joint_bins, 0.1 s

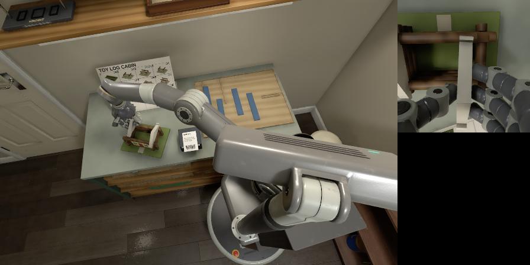R joints -35 63 24 47 -47 86 -29, 589 528 158, 0 1 -100, 54 84 1, 12, tips 0 -18 175, 30 17 178, 0 17 178, -30 17 178. Torso joints 783. Base. Camera -70 266 1137, 45 -6 -89, -27 -96 -7

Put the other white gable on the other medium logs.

121 138 126 109 125 138 117 0 128 128 128 128 128 128 128 128 128 128 128 128 128 128 128 128
